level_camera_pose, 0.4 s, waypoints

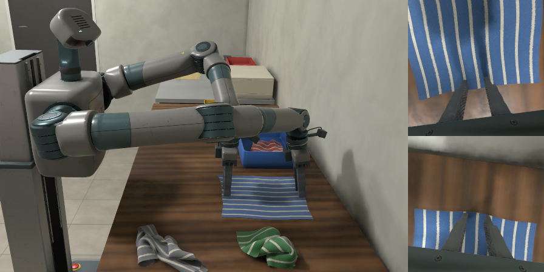R 345 654 1150, 17 98 0, -1 0 -100, 36. L 93 655 1151, 0 100 0, -1 0 -100, 36. Base. Camera 676, 1 37 93, 100 -2 0
R586663537517598500499500400036 L523664538500600500499500400036 B500500500

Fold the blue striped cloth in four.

R586666538 L523666538500600500499500400036
